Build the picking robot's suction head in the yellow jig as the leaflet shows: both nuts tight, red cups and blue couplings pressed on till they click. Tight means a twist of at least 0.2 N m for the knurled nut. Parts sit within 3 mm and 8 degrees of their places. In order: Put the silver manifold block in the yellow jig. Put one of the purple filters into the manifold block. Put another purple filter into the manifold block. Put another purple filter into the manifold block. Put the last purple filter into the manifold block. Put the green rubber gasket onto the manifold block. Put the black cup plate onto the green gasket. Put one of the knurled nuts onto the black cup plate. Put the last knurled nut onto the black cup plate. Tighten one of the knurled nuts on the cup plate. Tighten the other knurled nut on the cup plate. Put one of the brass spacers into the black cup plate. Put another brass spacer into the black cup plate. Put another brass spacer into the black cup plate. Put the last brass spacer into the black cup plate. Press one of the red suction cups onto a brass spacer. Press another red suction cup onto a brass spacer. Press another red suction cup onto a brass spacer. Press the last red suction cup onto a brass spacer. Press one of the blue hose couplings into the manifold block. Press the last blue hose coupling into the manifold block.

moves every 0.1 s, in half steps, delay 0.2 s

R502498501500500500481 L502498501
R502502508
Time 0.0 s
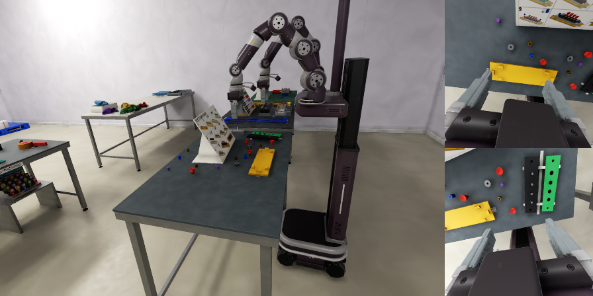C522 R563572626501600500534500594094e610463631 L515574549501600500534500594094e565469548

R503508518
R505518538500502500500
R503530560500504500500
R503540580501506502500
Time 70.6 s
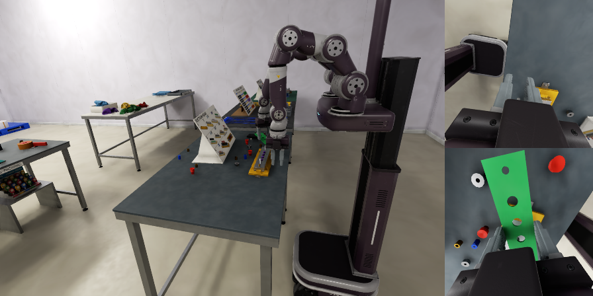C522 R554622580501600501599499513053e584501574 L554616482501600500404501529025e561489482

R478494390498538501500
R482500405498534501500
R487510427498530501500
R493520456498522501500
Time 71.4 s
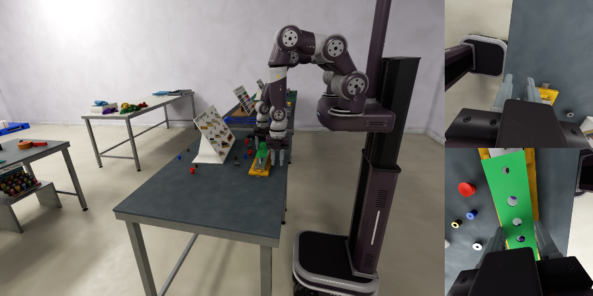C522 R548625548501600500596499471053e582507556 L554616482501600500404501529025e561489482

hold
hold
R502498501
hold
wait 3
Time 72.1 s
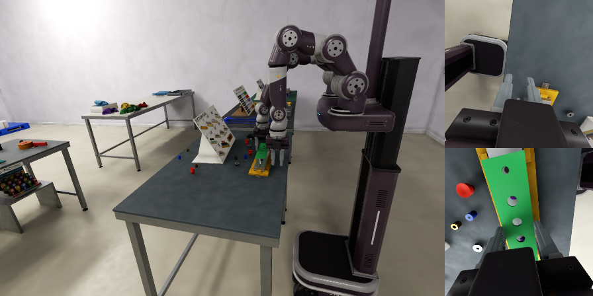C522 R548625548501600500596499471053e582507556 L554616482501600500404501529025e561489482

hold
R503498503
hold
R502498501
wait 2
R502502501499500502500
R504508501
R504514501
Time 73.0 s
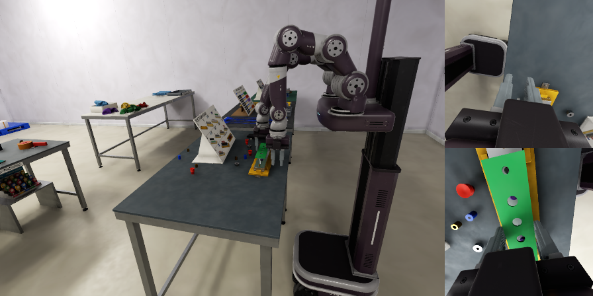C522 R548625548500600500596500471053e582507556 L554616482501600500404501529025e561489482

R502516501
R502510501
hold
hold
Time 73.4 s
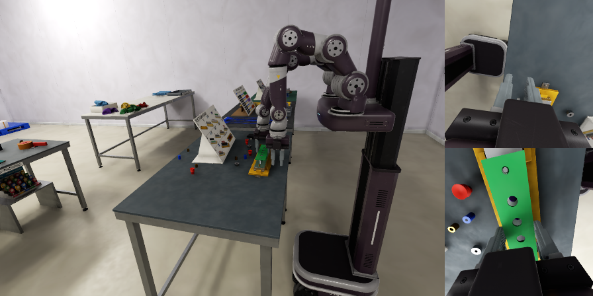C522 R548629548500600500596500471053e581510556 L554616482501600500404501529025e561489482

R502504501
R502510501
R502514501
R502512501
R502506501
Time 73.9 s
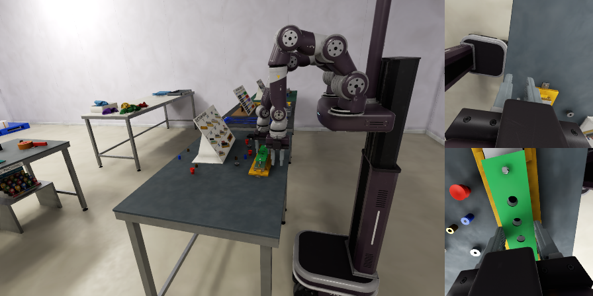C522 R548630548500600500596500471053e581512556 L554616482501600500404501529025e561489482

R502502501
hold
hold
R499500504
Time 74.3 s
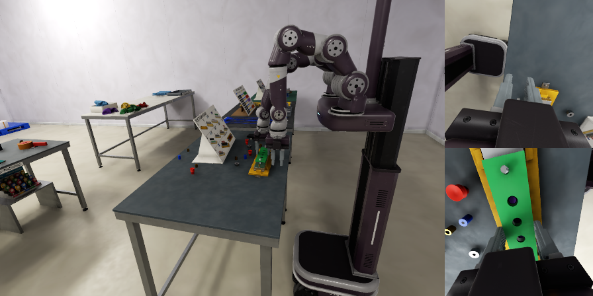C522 R548631548500600499596500471053e580512556 L554616482501600500404501529025e561489482

R498498507
R497498505
R498496499
R498498494501500502500
R500498492
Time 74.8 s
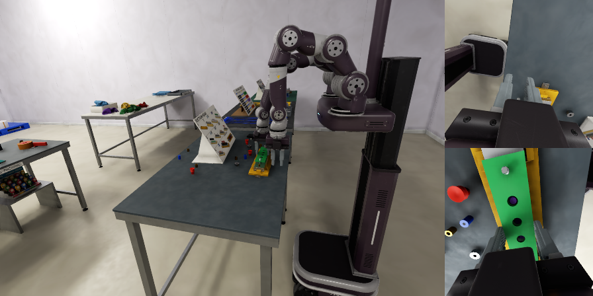C522 R548632549501600500596499470053e580513556 L554616482501600500404501529025e561489482

R504498493
R508498493
R512498497
R511498501
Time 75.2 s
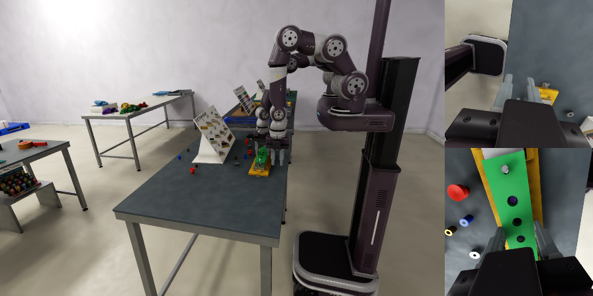C522 R548632548500600500595500470053e580512555 L554616483501600500404501529025e561489482

R509498503
R507498508
R503500510
R500500506
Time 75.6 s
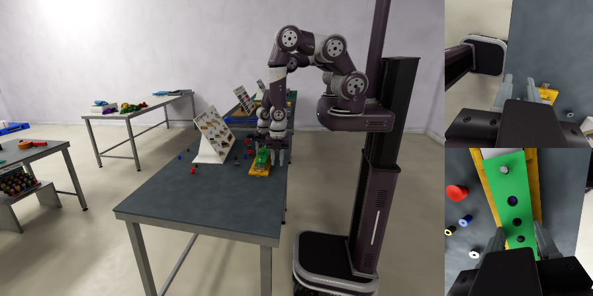C522 R548632548499600500595501470053e581512556 L554616482501600500404501529025e561489482

R498500501
R499502498
hold
hold
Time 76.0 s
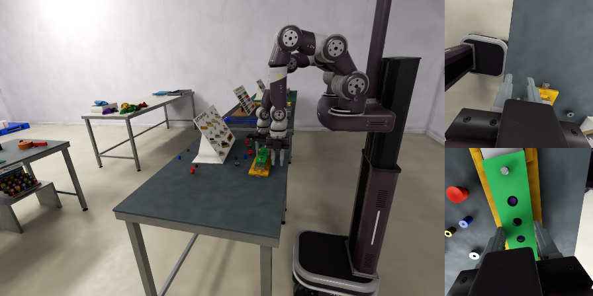C522 R548632549500600500596500470053e580513556 L554616482501600500404501529025e561489482

R504498499
hold
hold
hold
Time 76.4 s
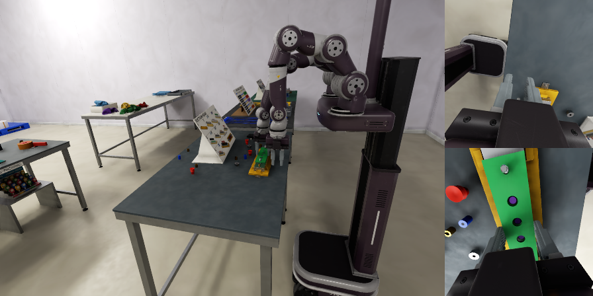C522 R548632549500600500596500471053e580513556 L554616482501600500404501529025e561489482

R502502499
R502506499
R502510499
R502510499
hold
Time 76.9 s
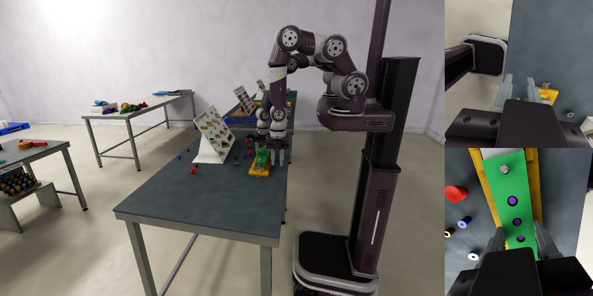C522 R548633549500600500596500470053e580514555 L554616482501600500404501529025e561489482

R500500500500500500511
hold
hold
hold
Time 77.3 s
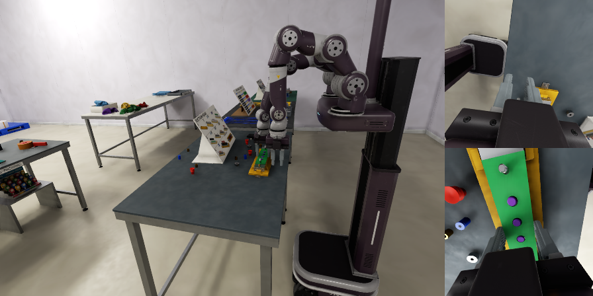C522 R548634548500600501595500470064e580515555 L554616482501600500404501529025e561489482

hold
hold
R502486501
R504472505498498501504
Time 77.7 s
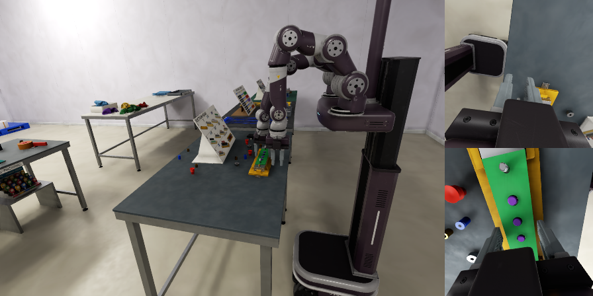C522 R548634548500600500596500470064e580515555 L554616482501600500404501529025e561489482

R506458521498492501500
R510456541500484500500
R511470566500474500500
R515488585500466500500
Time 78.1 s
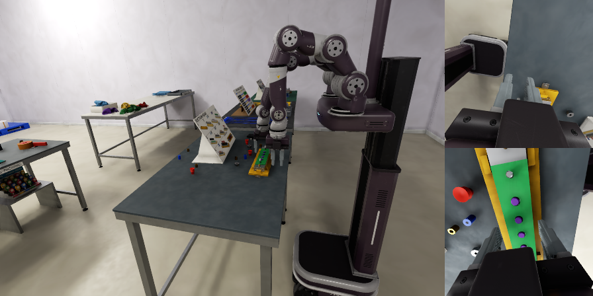C522 R549627552500600499597500476068e581508559 L554616482501600500404501529025e561489482

R516498595502462499500
R516500597502462499500
R516500597502462499500
R516500597502462499500
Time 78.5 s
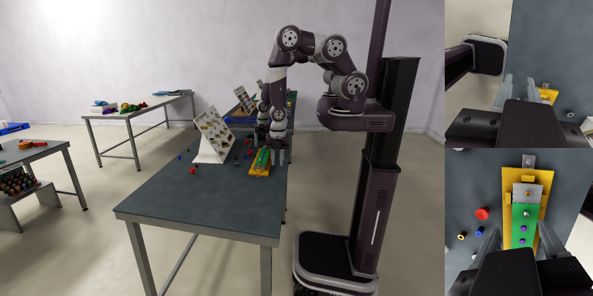C522 R551626571500600499600500502068e582505572 L554616482501600500404501529025e561489482

R516500595502462499500
R516500595502460499500
R514500598501460502500
R515500600501460502500
